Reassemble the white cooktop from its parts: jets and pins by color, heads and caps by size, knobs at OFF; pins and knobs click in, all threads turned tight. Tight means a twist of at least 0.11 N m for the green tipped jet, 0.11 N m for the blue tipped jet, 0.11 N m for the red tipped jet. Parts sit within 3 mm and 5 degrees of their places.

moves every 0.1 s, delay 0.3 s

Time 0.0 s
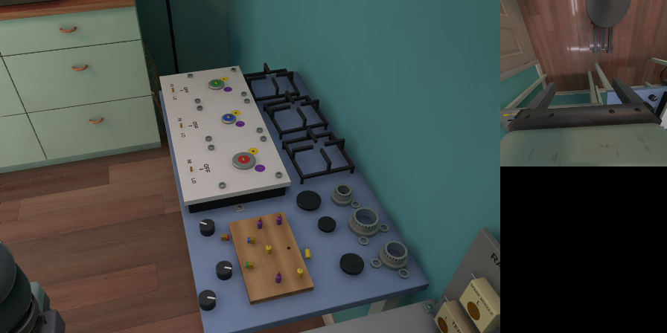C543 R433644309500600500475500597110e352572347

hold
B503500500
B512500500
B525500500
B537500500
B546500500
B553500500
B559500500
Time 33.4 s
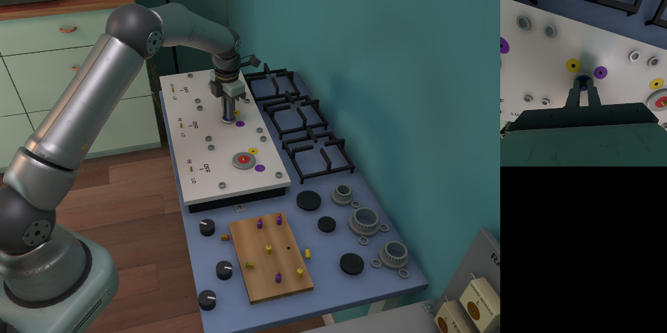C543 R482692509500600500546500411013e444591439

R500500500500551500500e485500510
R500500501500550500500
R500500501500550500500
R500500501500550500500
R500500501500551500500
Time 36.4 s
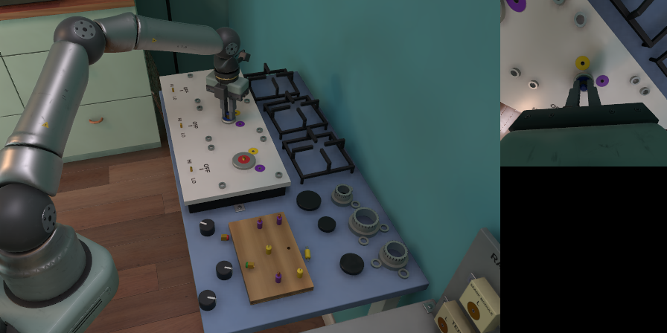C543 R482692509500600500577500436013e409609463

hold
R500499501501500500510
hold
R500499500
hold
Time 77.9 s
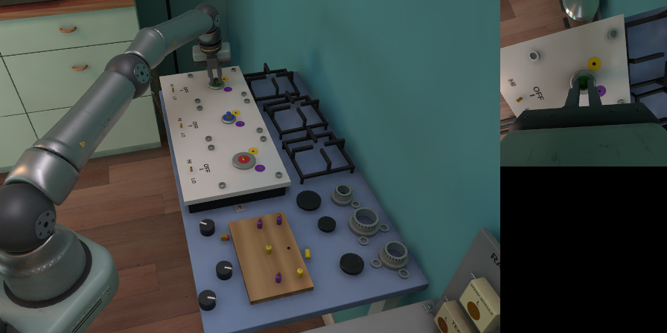C543 R471692554506599515600493505014e429628463

hold
R499501500501520503500
R499501500502538506500
R499501501502527504500
hold
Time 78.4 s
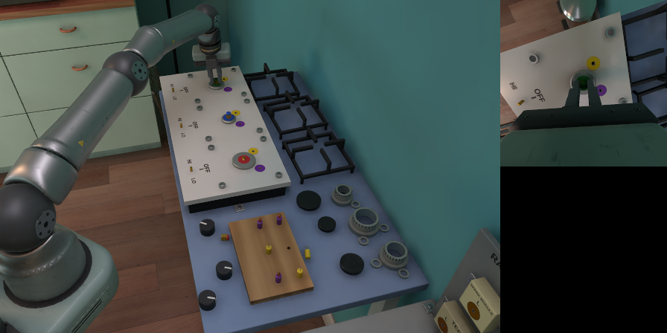C543 R471692554506599515599496490013e429628463

hold
hold
R500501500500502500510
R500501500500502500509
R500500501500501500500
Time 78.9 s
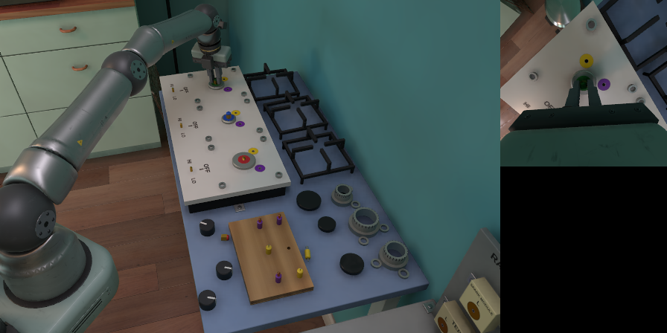C543 R471692554506599516595499468014e429628463

hold
R500495499
R500488498500499500500e494492500
R501480493500497500500e490479499
R502477484499494499500e485461495
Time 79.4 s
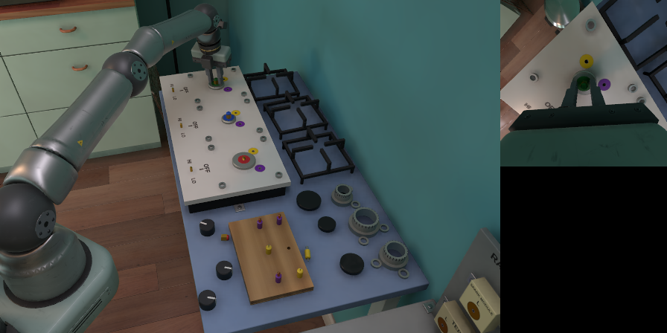C543 R471690554506599516594499467023e429627463

R502480472498490499503
R503489461498485498500
R504496453498482498500
R504500448497481498500
R504503445496480498500
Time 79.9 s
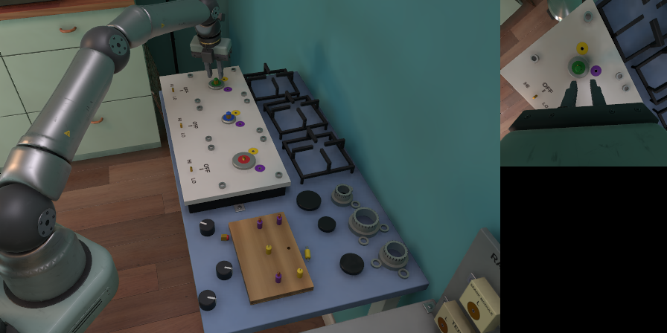C543 R472681542506599515598497483026e420606459

R504504445496479498500
R504503445496479498500
R505503445496479499500
R504503446497479499500
R505503446497480499500
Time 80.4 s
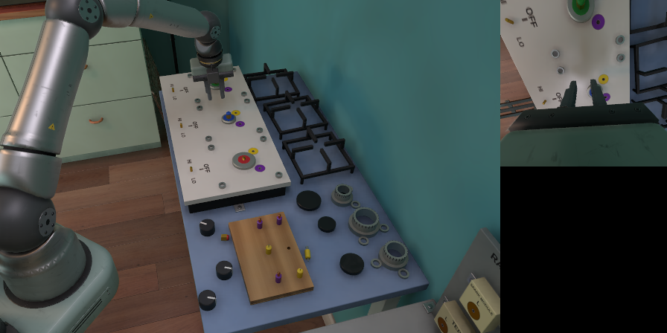C543 R474682509505599511596493526026e417583446

R504502446497480499500
R505502446497479499500
R504502446497479499500
R504502446497479499500
R504502446497479500500
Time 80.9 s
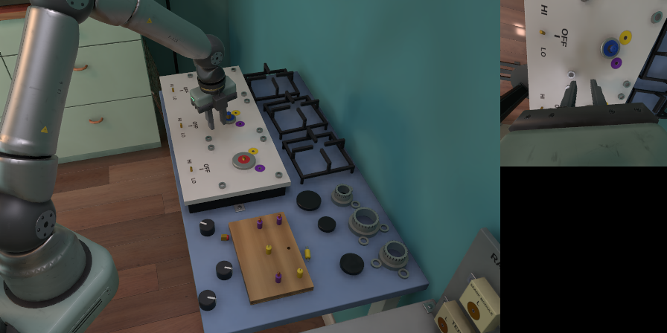C543 R476684482503600508580493559026e421569430

R505502446497480500500
R505503447498480500500
R504503447498479500500
R504502446497479500500
R504502446497479500500
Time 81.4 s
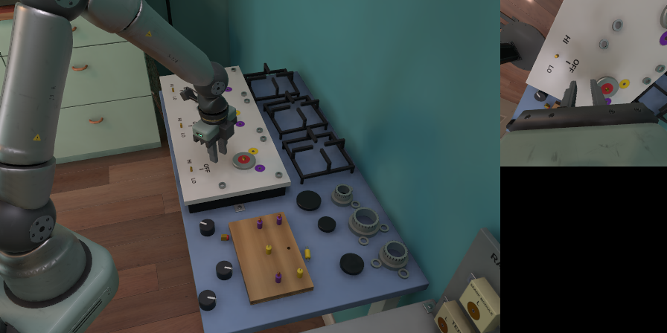C543 R479685449502600505547495588026e426561414

R504504448498480500500
R505506452498481500500
R503512460498484501500
R503519469499488501500
R502525479499492500500
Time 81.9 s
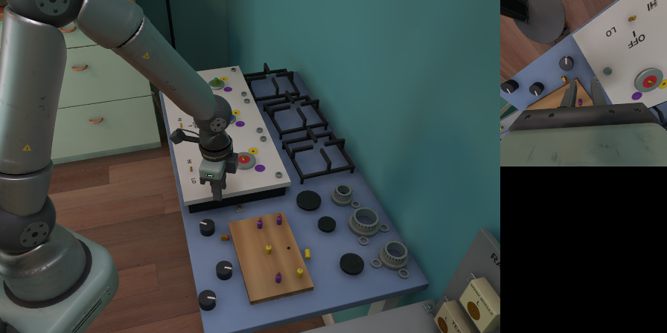C543 R481688420501600501511499599026e429557401

R501531488499496500500
R500529496499498500500
R500521499
R500511500
R500504500
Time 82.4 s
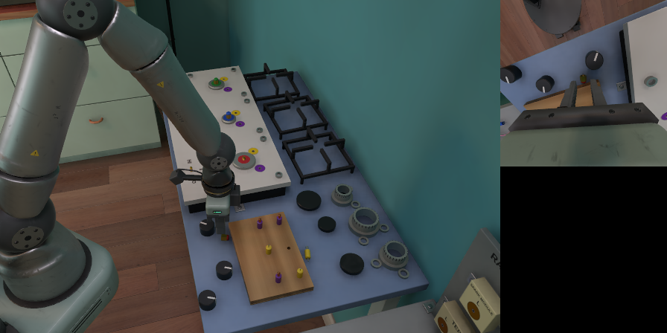C543 R481701412500600500500500600026e441562402

R500501500
R500500500
hold
R500503500
R500509500500501500500
R500512500
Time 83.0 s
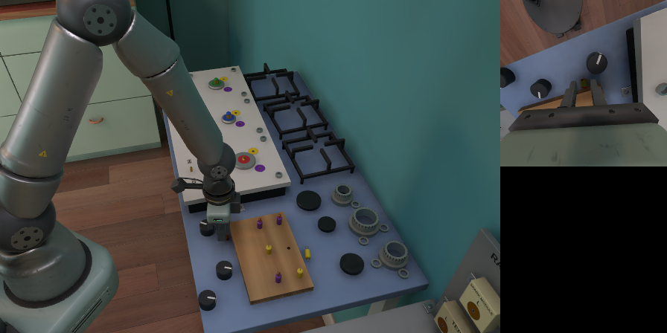C543 R481704412500600500500500600026e444564403

R500512500
R500508500
hold
R500501500
R500501500500501500474
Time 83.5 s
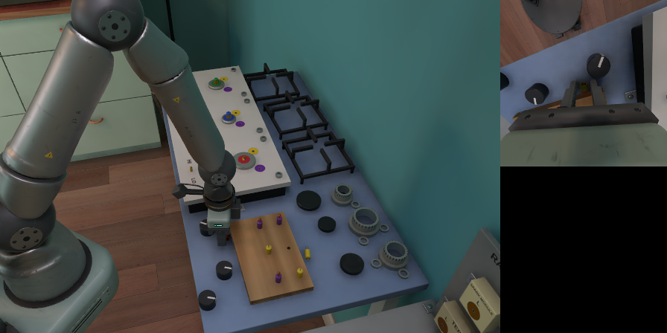C543 R481709412500600500501500600026e448567404

R500500500
hold
hold
hold
hold
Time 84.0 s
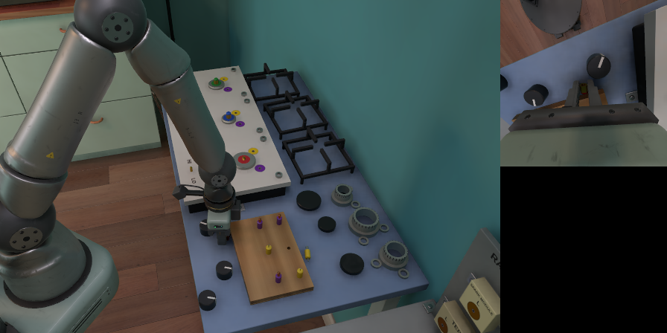C543 R481710412500600500501500600015e448567404

R500497500
R500493499500498500500
R499493493500489500500
R499495486500481500500
R499498487500482500500
R499502492500488500500
R500503497500494500500
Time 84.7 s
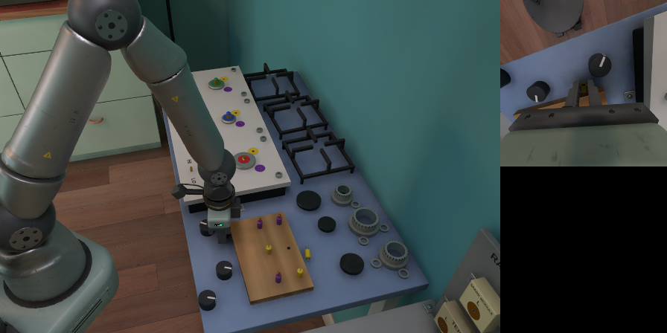C543 R481707410500600500490500599015e447565400

R500501499
hold
hold
R500503500
R499505500
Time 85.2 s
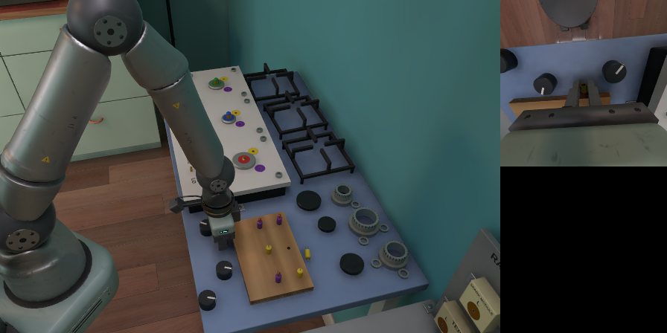C543 R481708407500600500474500597015e448565398

R499505500
R500503500
hold
R500501500
hold
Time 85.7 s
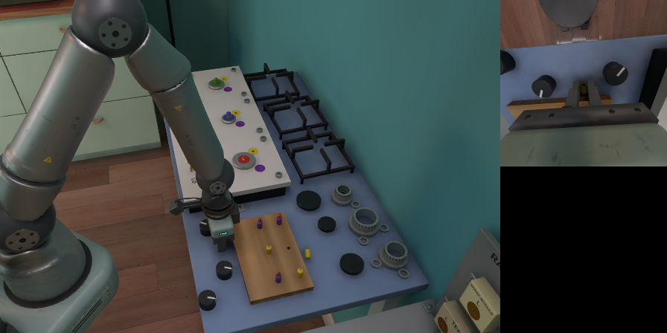C543 R481710407500600500475500597015e450566399

R500500500
R500500500500500500511
hold
R500499500499500501500
R500496500498500505500
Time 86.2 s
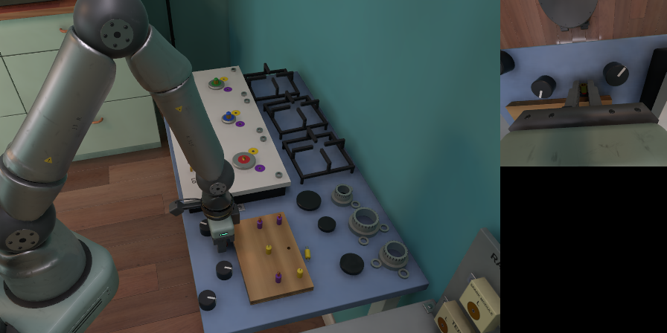C543 R481710407500600500475500597026e450566399

R501493500497500510503
R501491500496500518500
R501490501494500523500
R501491500494500524500
R500493500494500522500
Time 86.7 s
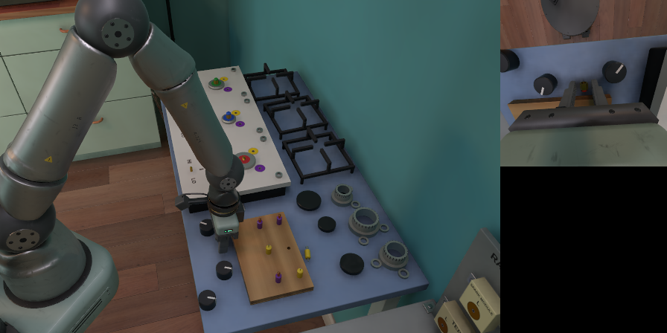C543 R481707407484599495474500597029e452568400

R501495500495500518500
R501496501497500514500
R500497500498500509500
R500499500498500505500
R499500500499500503500
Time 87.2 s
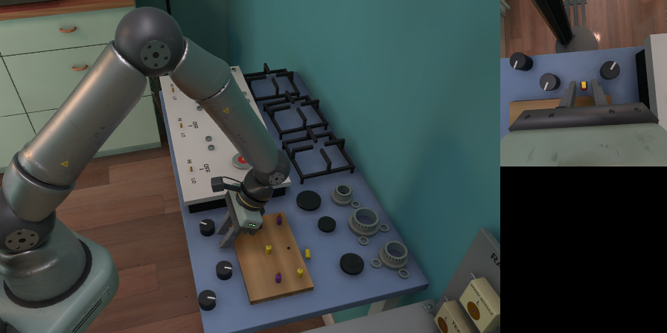C543 R482703407447584486474500597029e462578403

hold
hold
hold
R500506500
R500512500
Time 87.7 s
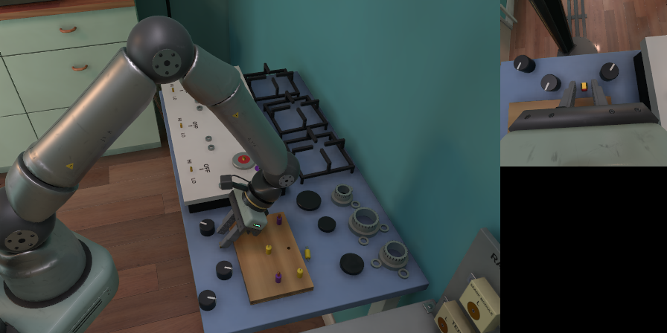C543 R481703407444582485474500597029e464580404

R501513500
R500510500
R500506500
hold
hold
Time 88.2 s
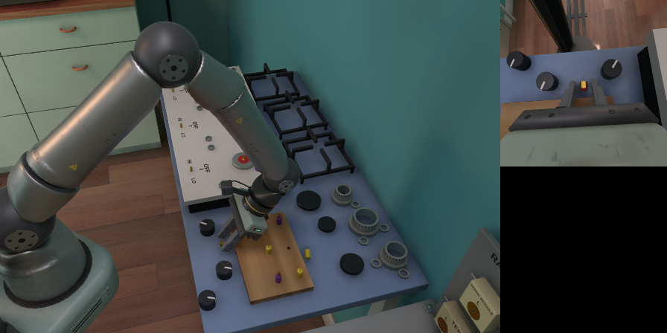C543 R481708407444582485474500597029e467583405

R500500500500501500471
hold
hold
hold
hold
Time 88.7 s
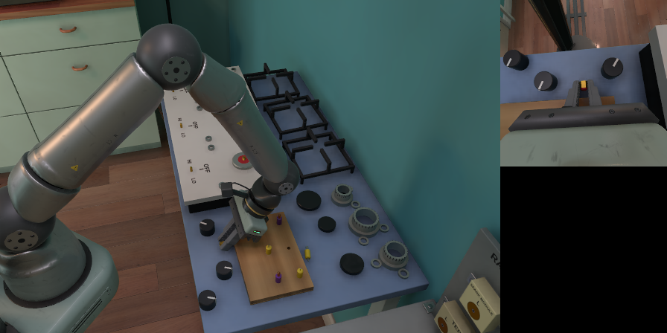C543 R482708407444582486475500597015e467584405

hold
R500496500
R500492502502498500500
R502484512512492500500
R505477523522486500500
R506476527527483500500
R506478529527482499500
R506480529527482497500
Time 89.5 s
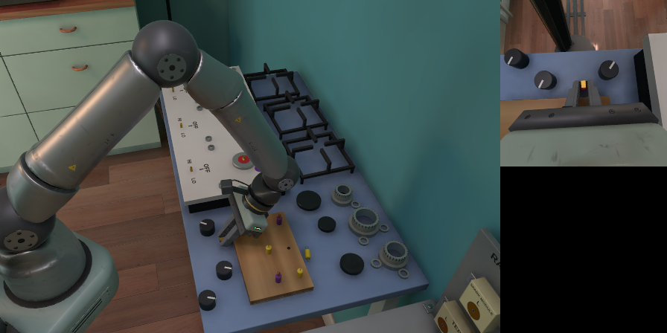C543 R483702412446584494464483592015e464579400

R505483528527482496500
R506485528527483495500
R506487529527483494500
R506487528527483493500
R506487528526483491500
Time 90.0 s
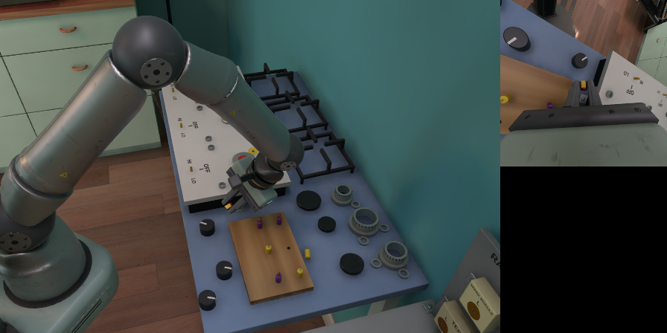C543 R485692427448584517437450559015e463574388

R506487528526483490500
R505486528526484489500
R506487527526485488500
R506489527525485487500e511511479
R507496527525486485500
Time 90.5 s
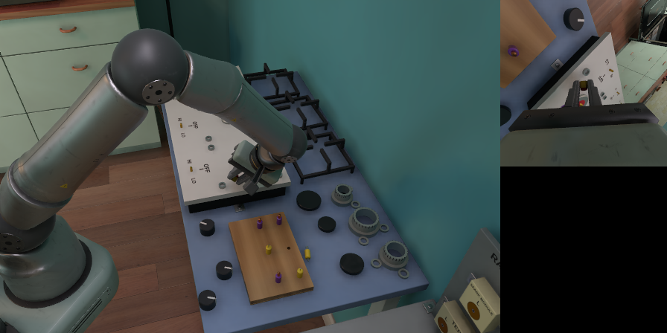C543 R489684444453576544415447501015e466575379

R507503526524487485500
R505511525522488485500
R505516523520490485500
R503515517515493489500
R502512510510495493500
